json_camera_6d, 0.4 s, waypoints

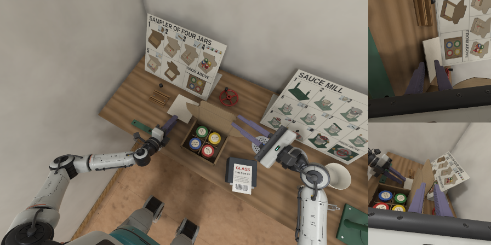R 192 -2 598, -61 -55 57, 61 -79 -11, 22. L -49 -13 863, 48 -61 63, 16 -65 -74, 26. Base. Camera 1624, -6 -33 -94
{"right": {"position": [0.192, -0.002, 0.598], "rotation": [-0.505, -0.277, -0.817, 0.609, -0.785, -0.110], "gripper": 0.022}, "left": {"position": [-0.049, -0.013, 0.863], "rotation": [-0.862, -0.458, 0.220, 0.155, -0.650, -0.744], "gripper": 0.026}, "base": [0.000, 0.000, 0.000]}

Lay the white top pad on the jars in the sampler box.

{"right": {"position": [0.179, -0.009, 0.606], "rotation": [-0.594, -0.149, -0.791, 0.525, -0.817, -0.240], "gripper": 0.016}, "left": {"position": [-0.036, -0.030, 0.877], "rotation": [-0.862, -0.458, 0.218, 0.152, -0.644, -0.750], "gripper": 0.000}, "base": [0.000, 0.000, 0.000]}
